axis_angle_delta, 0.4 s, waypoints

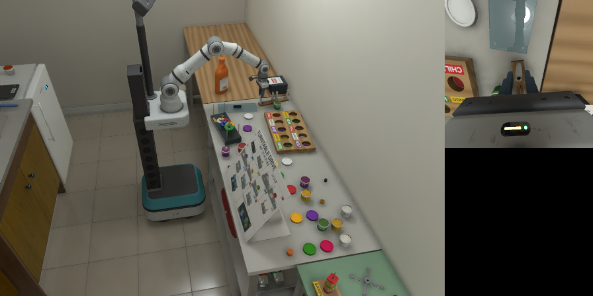R 697 0 85, 1 0 -100, -13 99 0, 24. Base. Camera 25 -1991 1462, 14 73 -67, 98 -18 1

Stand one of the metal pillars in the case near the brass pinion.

position: 0.0 0.0 0.4; gripper: 1.0
base: 0.0 0.0 0.0
